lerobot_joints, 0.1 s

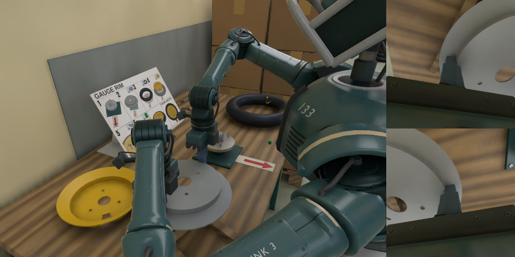R joints 112 18 -110 111 -74 70 -84, 370 -19 130, 1 2 -100, -18 -98 -2, 0. L joints 73 49 -66 116 -94 104 -125, 403 194 131, -1 -2 -100, -15 -99 2, 0. Torso joints 347. Base. Camera 178 569 584, 31 -82 -48, -94 -34 -2
{"right_j1.pos": 112.0, "right_j2.pos": 18.2, "right_j3.pos": -110.0, "right_j4.pos": 110.8, "right_j5.pos": -74.4, "right_j6.pos": 70.0, "right_j7.pos": -83.6, "right_grip.pos": 0, "left_j1.pos": 72.7, "left_j2.pos": 49.0, "left_j3.pos": -65.9, "left_j4.pos": 115.9, "left_j5.pos": -94.3, "left_j6.pos": 103.8, "left_j7.pos": -124.5, "left_grip.pos": 0, "t1.pos": 347.5, "forward.pos": 0.0, "left.pos": 0.0, "turn_left.pos": 0.0}

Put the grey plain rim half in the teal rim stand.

{"right_j1.pos": 113.5, "right_j2.pos": 25.3, "right_j3.pos": -110.1, "right_j4.pos": 113.3, "right_j5.pos": -74.0, "right_j6.pos": 70.4, "right_j7.pos": -87.0, "right_grip.pos": 0, "left_j1.pos": 77.6, "left_j2.pos": 41.0, "left_j3.pos": -69.6, "left_j4.pos": 111.6, "left_j5.pos": -92.5, "left_j6.pos": 101.9, "left_j7.pos": -121.9, "left_grip.pos": 0, "t1.pos": 348.7, "forward.pos": -0.3, "left.pos": -0.2, "turn_left.pos": 0.0}
